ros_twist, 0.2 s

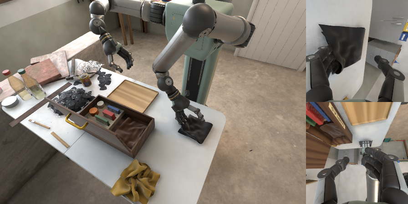R 466 -148 242, 8 74 -66, -100 4 -8, 38, tips 0 -29 145, 23 28 147, 0 27 147, -23 28 146. L 412 244 60, -3 73 -68, -4 68 73, 99, tips 0 55 145, 23 -62 146, 0 -62 145, -23 -62 145. Base. Camera 885 418 729, -49 -46 -74, -64 77 -4

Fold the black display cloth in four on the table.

right_twist: {linear: {x: 0.000, y: 0.000, z: 0.000}, angular: {x: 0.00, y: 0.00, z: 0.00}}
right_gripper: {position: 0.040}
right_thumb: {thumb_x: 0.000, thumb_y: 0.000, thumb_z: 0.000}
right_index: {index_x: 0.000, index_y: 0.000, index_z: 0.000}
right_middle: {middle_x: 0.000, middle_y: 0.000, middle_z: 0.000}
right_ring: {ring_x: 0.000, ring_y: 0.000, ring_z: 0.000}
left_twist: {linear: {x: 0.000, y: -0.019, z: 0.011}, angular: {x: 0.00, y: 0.00, z: 0.00}}
left_gripper: {position: 0.106}
left_thumb: {thumb_x: 0.000, thumb_y: 0.000, thumb_z: 0.000}
left_index: {index_x: 0.000, index_y: 0.015, index_z: 0.004}
left_middle: {middle_x: 0.000, middle_y: 0.015, middle_z: 0.003}
left_ring: {ring_x: 0.000, ring_y: 0.016, ring_z: 0.006}
cmd_vel: {linear: {x: 0.000, y: 0.000}, angular: {z: 0.00}}
